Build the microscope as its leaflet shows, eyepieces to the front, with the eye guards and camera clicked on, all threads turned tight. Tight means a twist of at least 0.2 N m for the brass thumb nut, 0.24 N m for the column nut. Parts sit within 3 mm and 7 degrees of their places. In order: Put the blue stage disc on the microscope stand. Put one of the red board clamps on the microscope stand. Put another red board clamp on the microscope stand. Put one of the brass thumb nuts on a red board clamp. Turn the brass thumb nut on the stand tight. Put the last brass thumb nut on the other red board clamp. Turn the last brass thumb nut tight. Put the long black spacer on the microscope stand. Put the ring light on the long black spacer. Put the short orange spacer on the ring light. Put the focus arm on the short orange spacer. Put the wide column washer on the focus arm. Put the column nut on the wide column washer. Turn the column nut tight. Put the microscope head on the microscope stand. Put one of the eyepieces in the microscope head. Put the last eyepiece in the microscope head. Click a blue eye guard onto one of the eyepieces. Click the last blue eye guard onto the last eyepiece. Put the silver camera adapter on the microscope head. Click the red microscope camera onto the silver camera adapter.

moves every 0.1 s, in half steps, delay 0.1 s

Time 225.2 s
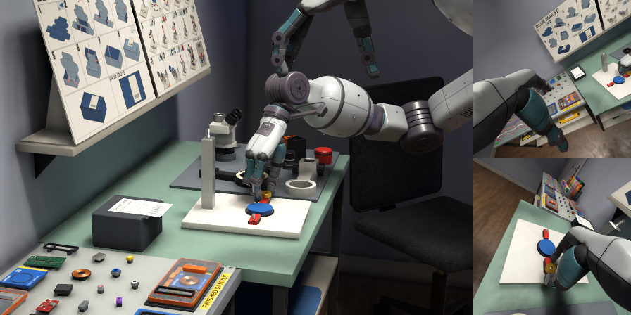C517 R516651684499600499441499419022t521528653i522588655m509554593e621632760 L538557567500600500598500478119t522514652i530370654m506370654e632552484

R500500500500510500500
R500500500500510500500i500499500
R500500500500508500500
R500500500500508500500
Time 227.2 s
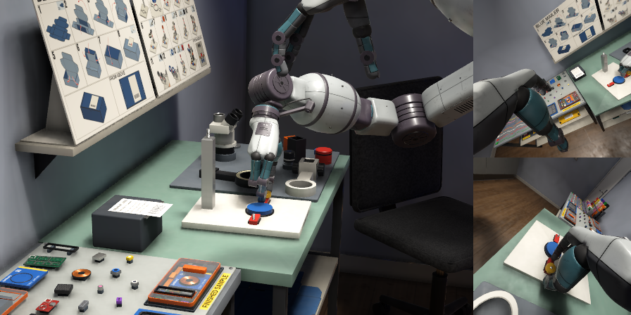C517 R516651684498600499479498402027t521524653i522590655m509554593e615627759 L538557567500600500598500478119t522514652i530370654m506370654e631552484

R501500498501444498500
R498500499500444500500i500502500
R498502499500444500500i500501500
R498500499503444500500
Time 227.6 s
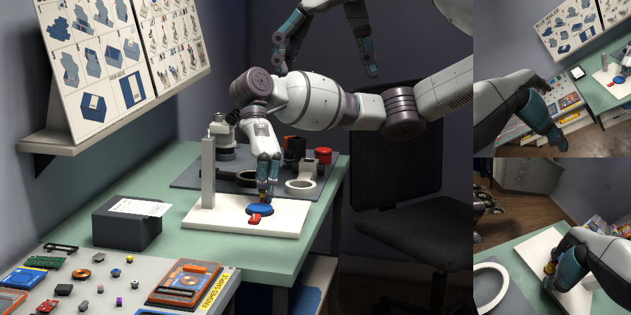C517 R516652683499600498519498402028t521524653i522592655m509554593e607622754 L538557567500600500598500478119t522514652i530370654m506370654e631552484

R500500500503444500500i500499500
R500498500503444500500
R499500502500444500500
R498500499502454501500
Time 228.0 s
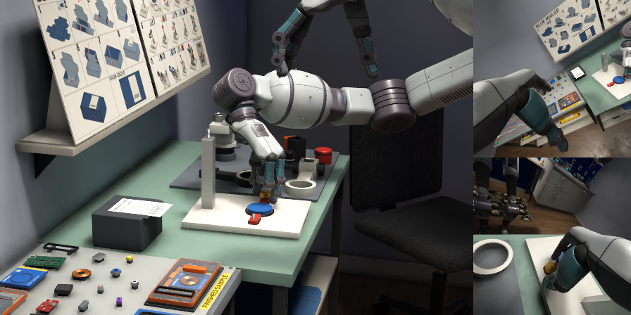C517 R517651683499600498556499417028t521524653i522591655m509554593e599615747 L538557567500600500598500478119t522514652i530370654m506370654e631552484

R500500500503474500500
R500500500
hold
hold
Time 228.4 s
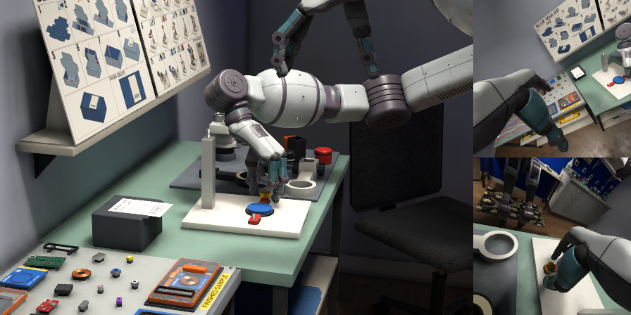C517 R516651683500600498569499427028t521524653i522591655m509554593e594611743 L538557567500600500598500478119t522514652i530370654m506370654e631552484

R500500500500500500500
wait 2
Rt500503500i500498500
Rt500505500i500495500
Rt500505500
Rt500504500i501495500
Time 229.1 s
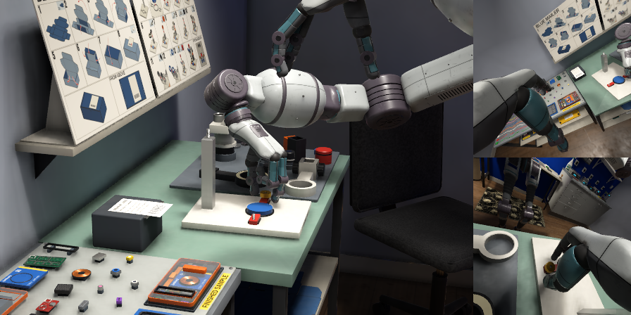C517 R516651683500600498569499427024t521527653i522589655m509554593e594611743 L538557567500600500598500478119t522514652i530370654m506370654e632552484

Rt500504500i501495500
Rt500504500
Rt500504500i500496500
Rt500504500i500496500
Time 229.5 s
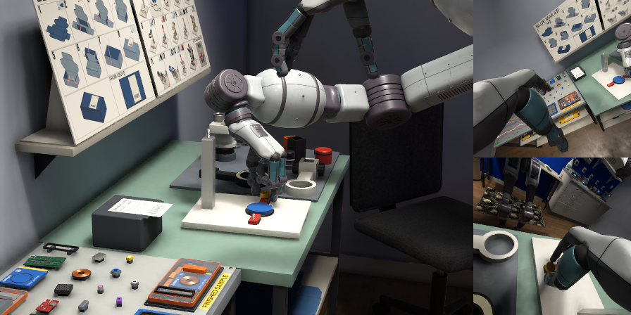C517 R516651683500600498569499427016t522532653i523583655m509554593e594611743 L538557567500600500598500478119t522514652i530370654m506370654e632552484

Rt499504500i500496500
Rt500504500i501496500
Rt500499500i501496500
Ri500498500
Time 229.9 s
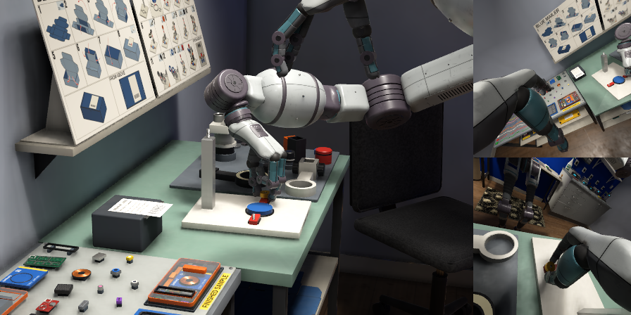C517 R516651683500600498569499427010t521535654i524578655m509554593e594611743 L537557567500600500598500478119t522514652i530370654m506370654e632552484

Rt500505499i500497499m500500499
Rt501510498i501493498m500500496
Rt501513497i502491497
Rm500500496
Ri501491497m500500496
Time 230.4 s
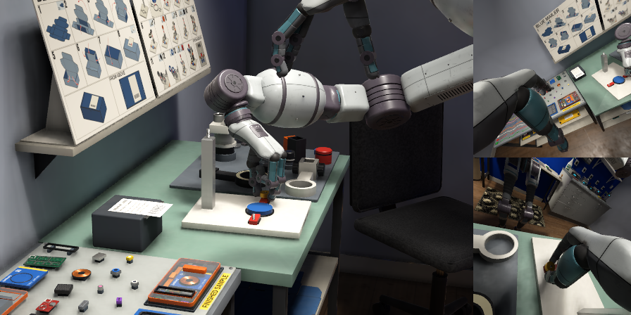C517 R516651683500600498569499427009t521536653i524577654m509554590e594611743 L537557567500600500598500478119t522514652i530370654m506370654e632552484

Rm500500496
Rm500500496
Rm500500496
hold
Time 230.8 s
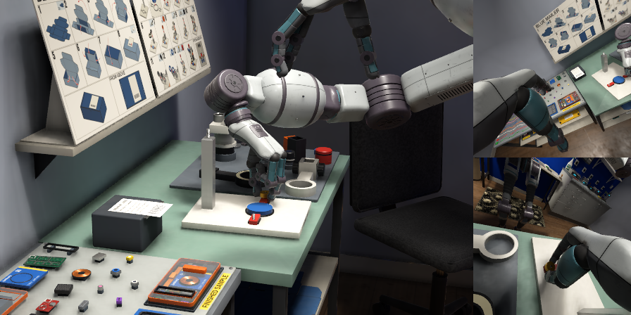C517 R516651683500600498569499427009t521536653i524577654m509554584e594611743 L537557567500600500598500478119t522514652i530370654m506370654e632552484

Rm500500496
hold
hold
Rm500501498
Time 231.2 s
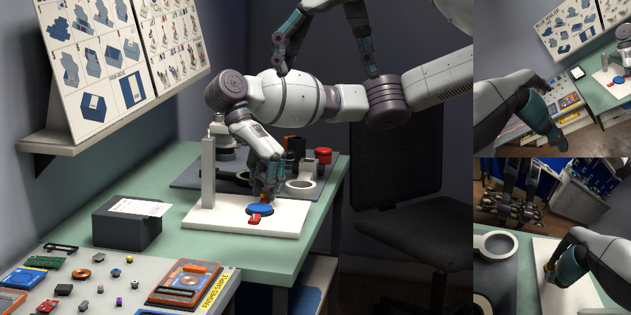C517 R516651683500600498569499427009t521536653i524577654m509555580e594611743 L537557567500600500598500478119t522514652i530370654m506370654e632552484

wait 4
R500500500500504500500
R500500500500512500500
R500500500500520500500
R502500501500522500500
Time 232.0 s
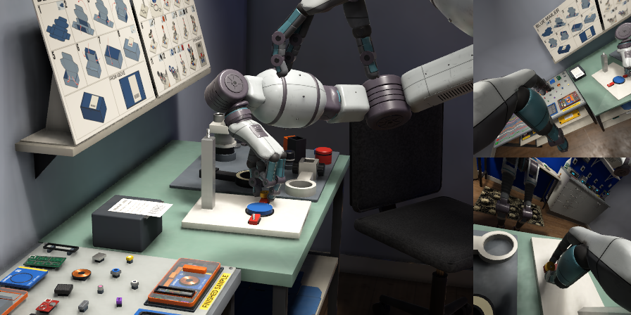C517 R516652683500600498566499425009t521536653i524577654m509555578e595612743 L537557567500600500598500478119t522514652i530370654m506370654e632552484

R501500498500522500500
R501500498500522500500
R501500498498524499500
R500498500498524499500
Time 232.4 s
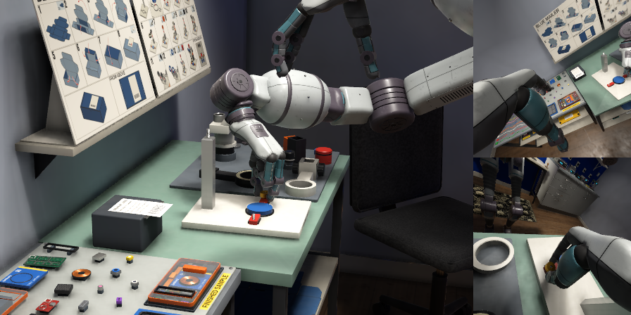C517 R516652683499600499554499416009t519536653i524576654m509555578e598615746 L538557567500600500598500478119t522514652i530370654m506370654e632552484

R500500500500496500500t505512498
hold
hold
hold
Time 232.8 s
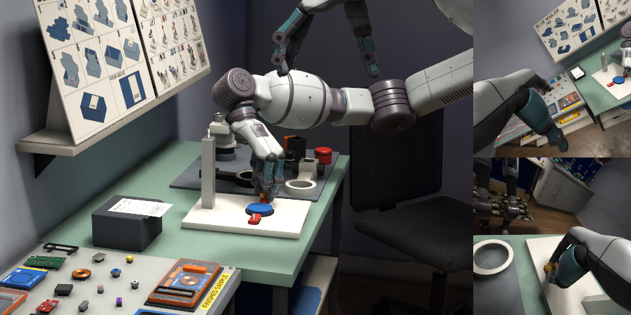C517 R517651683500600499552499414009t519536653i524577654m509555578e598615746 L538557567500600500598500479119t522514652i530370654m506370654e632552484

hold
Rt504509498i501494499
Rt501503500i500498500
Rt500499500i500500499
Ri500501500
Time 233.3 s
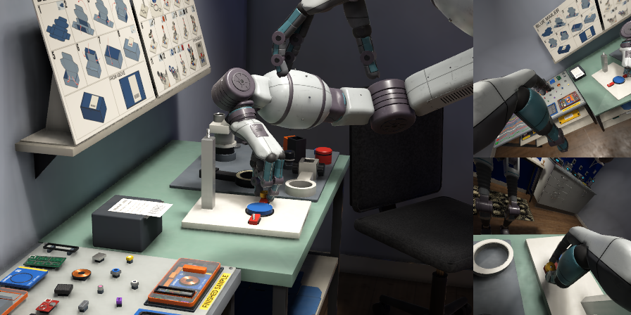C517 R516651683500600499552499414010t519536654i524577655m509555578e598615746 L538557567500600500598500478119t522514652i530370654m506370654e632552484

Rt500499500i500501500
Ri500501500
Rt500497500i499503500
Rt501493499i499507500m500499504
Rt502491499i499511500m500499507
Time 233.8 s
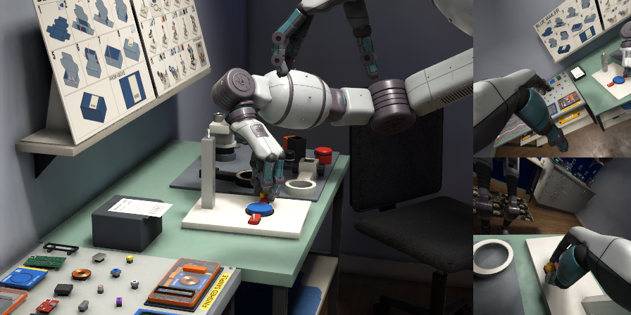C517 R517652683500600499552499414015t519532654i523580654m509555579e598615746 L538557567500600500598500478119t522514652i530370654m506370654e632552484

Ri499509500m500500507
Rm499500508
Ri499502500m499500507
Rm500500505
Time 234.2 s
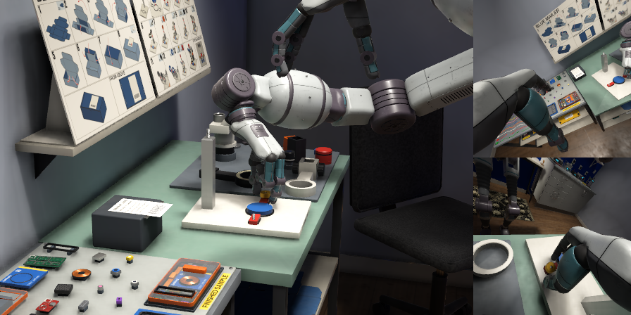C517 R517652683500600499552499414027t521525653i522590654m509554589e598615746 L538557567500600500598500478119t522514652i530370654m506370654e632552484

Ri500501500
Rm500500502
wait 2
R500500500498526499500t501503500i500498500
R499500502495552496500t501504500i500496500
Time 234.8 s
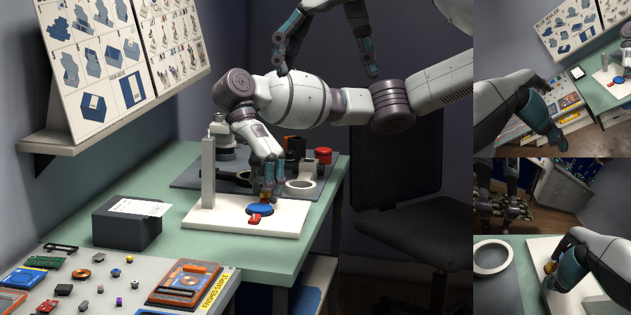C517 R517651683500600499551499414028t521524653i522592654m508554593e598615746 L538557567500600500598500478119t522514652i530370654m506370654e632552484

R501500506494566495500
R499498504494568495500t500503500i500496500
R499498504494568495500t500501500i500499500
R500500503494568495500t500504500i500496500m500500497
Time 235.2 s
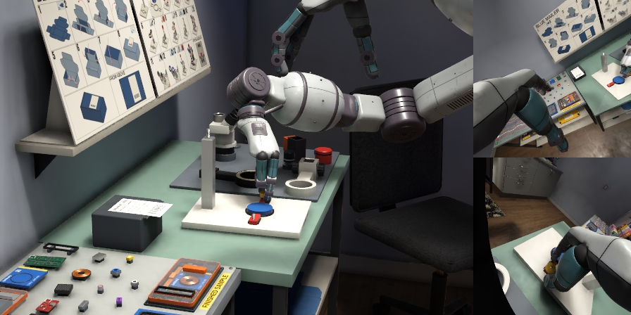C517 R516651684502600495508495400022t521528653i522587654m508554593e607622752 L538557567500600500598500478119t522514652i530370654m506370654e632552484

R500500503494568498500t500506499i500494499m500499496
R500500503494568498500i501494499m500500496
R502500504492568497500t500498501i500502501m500501503
R502500504494568495500t500497501m500500503
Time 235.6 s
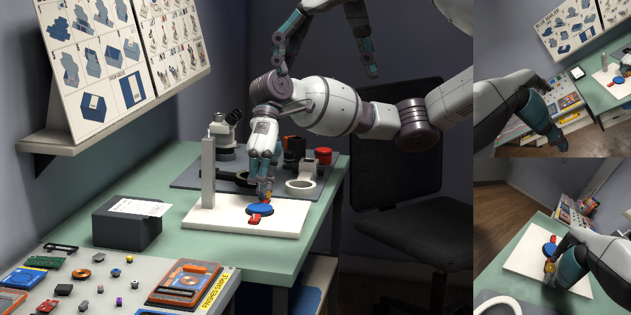C517 R516651684502600491461492408014t522533652i523582654m509554589e618630758 L538557567500600500598500478119t522514652i530370654m506370654e632552484

R502500501494568495500i499503501m500500503
R500498500494568498500
R502500501494568498500
R502500504495564496500
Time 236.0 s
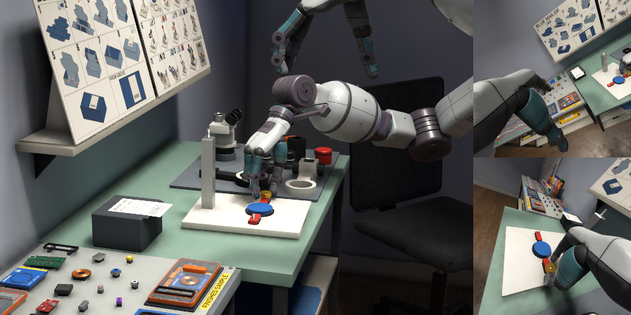C517 R516651684499599486423491437019t521531653i522586655m509554592e627637760 L537557567500600500598500478119t522514652i530370654m506370654e632552484

R500500503497542498500
R500500500
hold
hold
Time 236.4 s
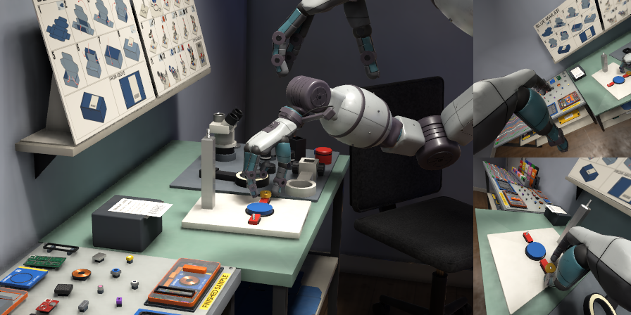C517 R516651685497599484410491458019t521531653i522586655m509554592e632642758 L538557567500600500598500478119t522514652i530370654m506370654e632552484

hold
Rt500495501i501506501m500500505
Rt500486502i502515502m499505525
Rt500472502i504528502m497531551
Rt500464498i507530499m499566552
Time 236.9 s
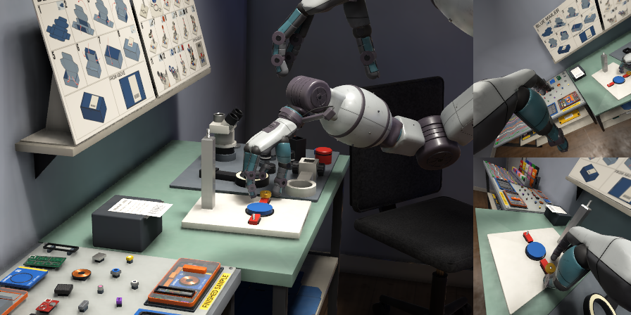C517 R516651685497599485410491458028t521525654i523593656m509554602e632642758 L538557567500600500598500478119t522514652i530370654m506370654e632552484

Rt500472497i508522497m500561532
Rt500484497i507515497m503538509
Rt500493498m502517500
Rm502511500
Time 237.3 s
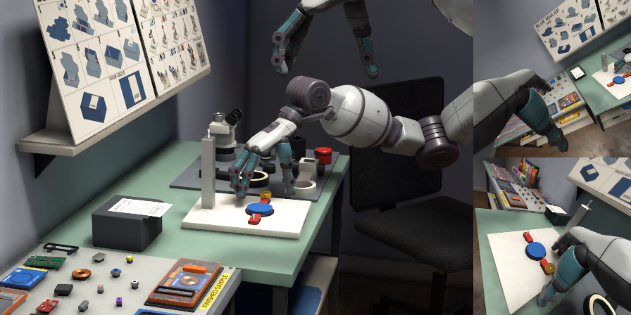C517 R516651685497599485410491457114t521488652i532626655m507620655e632642758 L538557567500600500598500478119t522514652i530370654m506370654e632552484

Rt501500500i500499500m501500500
Rt500504501i500496500m500492500
Rt500508502i500494500m500489500
Rt500510501i500494499m500490500
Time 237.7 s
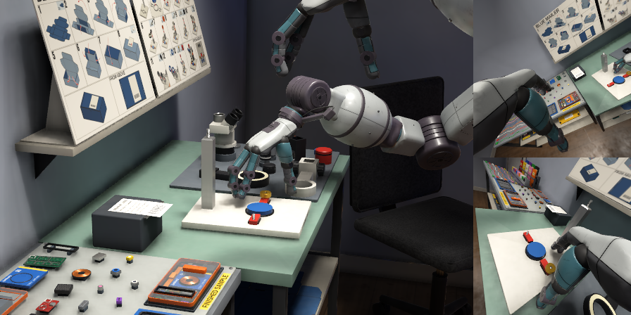C517 R516651685497599485410491457118t522487652i533625655m509626655e632642758 L538557567500600500598500478119t522514652i530370654m506370654e632552484

Rt500511501i500494499m500490500
Rt500510500i501493499m500489500
Rt500510500i501492500m500489500
Rt500510500i500491500m500489500
